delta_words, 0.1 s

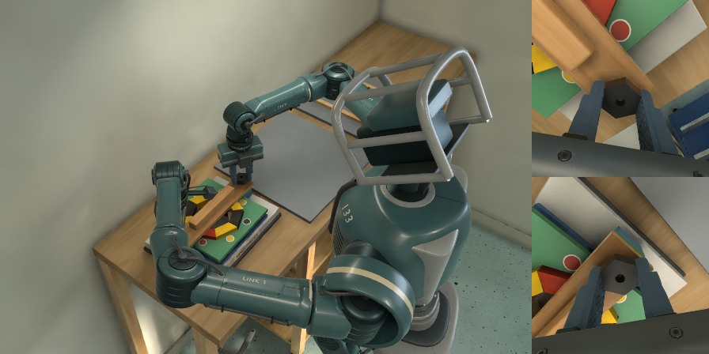R -64 1026 1045, 0 100 0, 94 0 35, 31. L -208 1026 841, 0 100 0, 3 0 -100, 31. Base. Camera 1139, 0 70 71, 100 0 0

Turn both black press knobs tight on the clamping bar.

R left 1 up 1 away 1 tipnear 1 cw 30 close 30 L down 1 away 1 cw 29 close 31 B500500500
